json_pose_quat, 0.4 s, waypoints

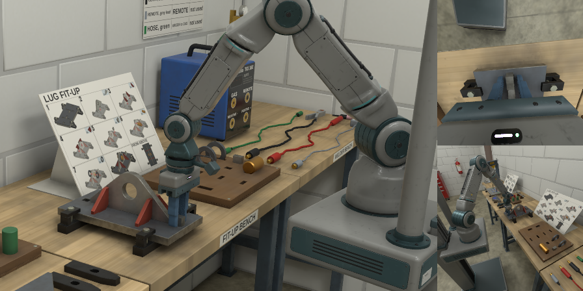R 428 271 873, 0 0 -100, -15 99 0, 29. Base. Camera -546 1505 1524, 55 -78 -29, -80 -59 6
{"arm": {"position": [0.428, 0.271, 0.873], "rotation": [0.000, -0.076, 0.997, 0.001], "gripper": 0.029}, "base": [0.000, 0.000, 0.000]}

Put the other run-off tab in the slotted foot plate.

{"arm": {"position": [0.428, 0.271, 0.883], "rotation": [0.002, -0.074, 0.997, -0.001], "gripper": 0.032}}
